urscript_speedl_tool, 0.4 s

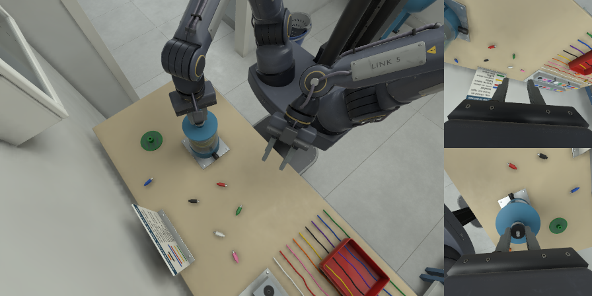R -87 540 331, 0 100 1, -94 0 -35, 29. L 127 540 192, -33 77 -55, 86 0 -51, 41. Base. Camera 746, -3 92 39, 100 3 0

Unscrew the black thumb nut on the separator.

speedl(in_tool([0.000, 0.000, 0.000, -0.01, 0.00, -2.08]), a=5) # right
rq_move(255) # right
speedl(in_tool([0.000, 0.000, 0.000, 0.00, 0.00, 0.00]), a=5) # left
rq_move(161) # left
set_base([0.000, 0.000, 0.000])
